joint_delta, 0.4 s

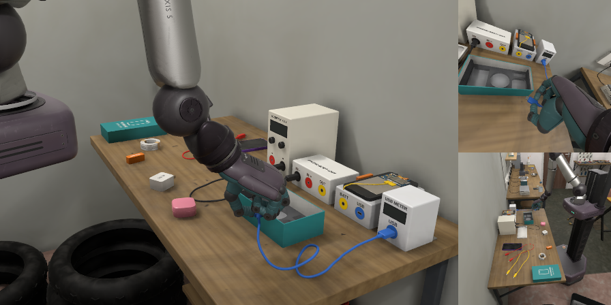R joints 51 44 -8 128 -39 -34 31, 332 -293 62, 12 12 -99, 73 -68 0, 0, tips 18 36 106, 18 59 108, 6 43 65, -9 41 57, -21 41 52. Torso joints 791. Base. Camera -146 -692 408, 67 65 -35, 70 -72 0

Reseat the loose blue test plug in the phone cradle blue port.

R367485444447836597580499t503526480i507474479m500501498r499502499l500500500 B500500500
